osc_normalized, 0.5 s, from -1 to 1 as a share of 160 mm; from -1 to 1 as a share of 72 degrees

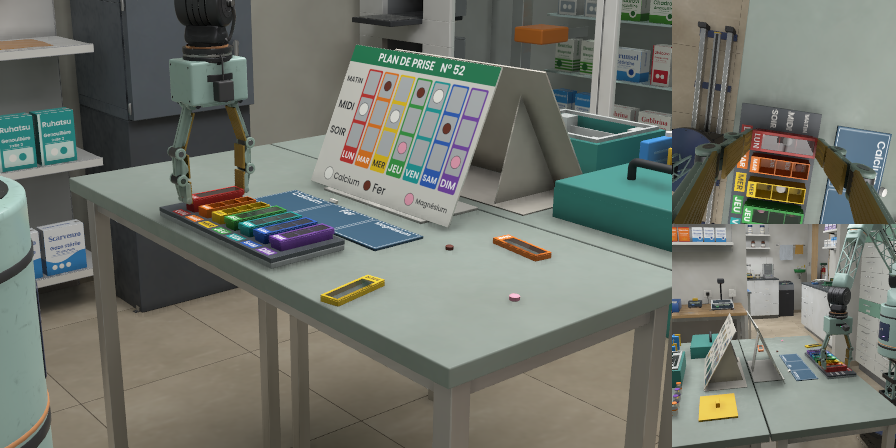R 672 451 56, 0 0 -100, 100 0 0, 109. Base. Camera -242 -1112 546, 58 76 -30, 79 -61 -1

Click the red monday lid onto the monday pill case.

[-0.001, -0.001, -0.072, 0.000, 0.000, 0.000, -0.13, 0.000, 0.000, 0.000]
